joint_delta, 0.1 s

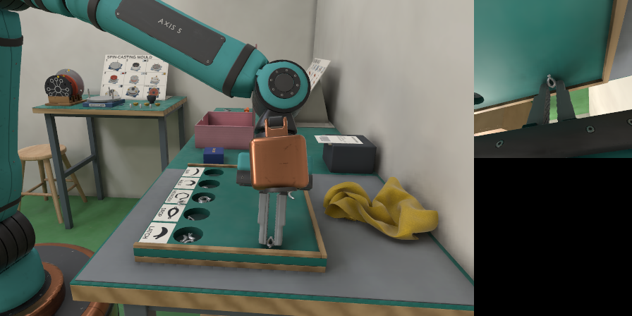R joints -10 11 104 -31 66 99, 752 16 39, 12 -46 -88, 97 25 0, 11. Camera 870 -389 303, -37 87 -32, 92 40 1

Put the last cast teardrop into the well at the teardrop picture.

R500495494503510494498
